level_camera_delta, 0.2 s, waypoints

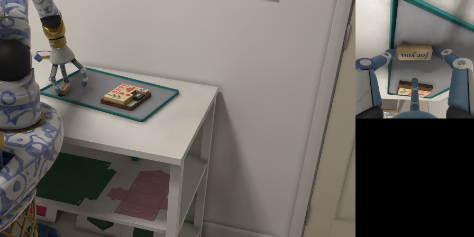R -350 742 1735, 23 97 -3, 58 -11 81, 92, tips 0 -54 147, 46 27 147, -47 27 147. Base. Camera 1562, 3 44 90, 100 -7 0

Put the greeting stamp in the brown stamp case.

R500500500500500500479t500512500i490494500m510494500 B500500501
